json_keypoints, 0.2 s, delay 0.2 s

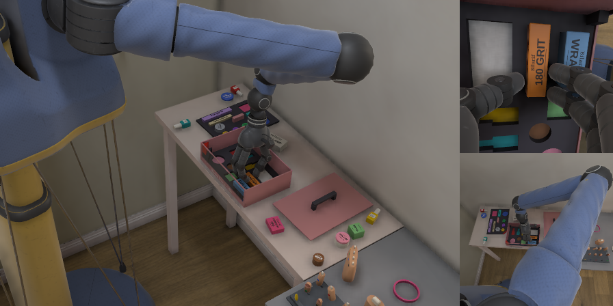R 540 -270 41, -18 -13 -97, -98 14 16, 27, tips 0 -26 177, 15 24 178, -15 24 178. Camera -453 -1245 1325, 51 56 -65, 76 -65 4
{"arm": {"points": [561.4, -254.5, 158.4, 562.6, -273.6, 37.6, 516.7, -267.0, 45.2], "thumb": [0.0, -25.6, 176.5], "index": [15.2, 23.5, 178.0], "middle": [-15.2, 24.3, 178.5]}}

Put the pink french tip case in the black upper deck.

{"arm": {"points": [561.9, -253.8, 183.7, 563.4, -273.0, 62.9, 516.9, -266.3, 70.7], "thumb": [0.0, -25.7, 176.5], "index": [15.2, 24.5, 177.9], "middle": [-15.2, 24.7, 178.5]}}
